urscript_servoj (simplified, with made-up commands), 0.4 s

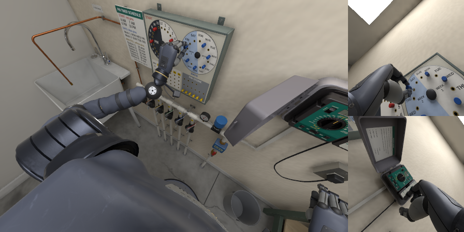R joints -49 29 11 133 43 23 -37, 384 -310 1084, 94 -13 -32, 35 31 88, 11, tips 15 28 125, 16 64 125, 6 44 75, -10 40 66, -21 39 60. L joints 4 58 -16 125 102 43 -60, 547 307 1281, 100 -2 0, 0 0 -100, 1, tips 15 -34 124, 16 -56 125, 7 -45 63, -10 -42 56, -22 -42 51. Torso joints 816. Base. Head 36 55. Camera 108 42 1516, 46 34 -82, 59 -81 0
right: servoj([-0.8616, 0.4985, 0.1904, 2.3173, 0.7456, 0.4089, -0.6456])
right: rq_move(226)
right: set_thumb([0.015, 0.028, 0.125])
right: set_index([0.016, 0.064, 0.125])
right: set_middle([0.006, 0.044, 0.075])
right: set_ring([-0.010, 0.040, 0.066])
right: set_little([-0.021, 0.039, 0.060])
left: servoj([0.0614, 1.0107, -0.2801, 2.1839, 1.7763, 0.7582, -1.0423])
left: rq_move(252)
left: set_thumb([0.015, -0.034, 0.124])
left: set_index([0.016, -0.056, 0.125])
left: set_middle([0.007, -0.045, 0.063])
left: set_ring([-0.010, -0.042, 0.056])
left: set_little([-0.022, -0.042, 0.051])
set_torso([0.816])
set_base([0.000, 0.000, 0.0000])
set_head([0.6270, 0.9608])

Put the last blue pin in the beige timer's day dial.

right: rq_move(227)
right: set_thumb([0.016, 0.029, 0.124])
right: set_index([0.015, 0.065, 0.125])
right: set_ring([-0.010, 0.040, 0.067])
right: set_little([-0.021, 0.040, 0.059])
left: servoj([0.1459, 0.9646, -0.3189, 2.1189, 1.7701, 0.7148, -1.0446])
left: rq_move(255)
left: set_thumb([0.017, -0.045, 0.120])
left: set_index([0.018, -0.046, 0.122])
left: set_ring([-0.011, -0.042, 0.056])
left: set_little([-0.021, -0.041, 0.051])
set_base([0.000, 0.000, -0.0002])
